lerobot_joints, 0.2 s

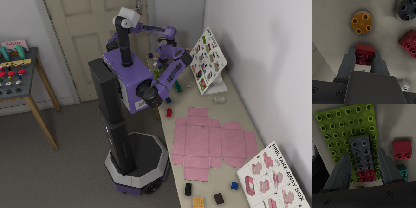R joints 111 -14 62 86 96 71 -2, 376 145 40, 0 0 -100, 94 -35 0, 48. L joints 87 57 83 91 -63 -96 14, 541 310 33, 0 0 -100, -76 -65 0, 30. Torso joints 681. Base. Camera -421 -1233 1479, 31 60 -74, 86 -51 -5
{"right_j1.pos": 110.9, "right_j2.pos": -13.7, "right_j3.pos": 61.6, "right_j4.pos": 85.5, "right_j5.pos": 96.4, "right_j6.pos": 71.0, "right_j7.pos": -2.2, "right_grip.pos": 52, "left_j1.pos": 86.7, "left_j2.pos": 56.7, "left_j3.pos": 82.6, "left_j4.pos": 91.1, "left_j5.pos": -63.3, "left_j6.pos": -95.7, "left_j7.pos": 14.0, "left_grip.pos": 32, "t1.pos": 680.9, "forward.pos": 0.0, "left.pos": 0.0, "turn_left.pos": 0.0}

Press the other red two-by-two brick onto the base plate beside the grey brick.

{"right_j1.pos": 115.7, "right_j2.pos": -4.4, "right_j3.pos": 62.3, "right_j4.pos": 96.8, "right_j5.pos": 96.1, "right_j6.pos": 70.5, "right_j7.pos": -1.2, "right_grip.pos": 52, "left_j1.pos": 86.8, "left_j2.pos": 60.3, "left_j3.pos": 85.6, "left_j4.pos": 101.9, "left_j5.pos": -62.3, "left_j6.pos": -100.2, "left_j7.pos": 9.7, "left_grip.pos": 22, "t1.pos": 683.7, "forward.pos": -0.2, "left.pos": 0.0, "turn_left.pos": 0.0}
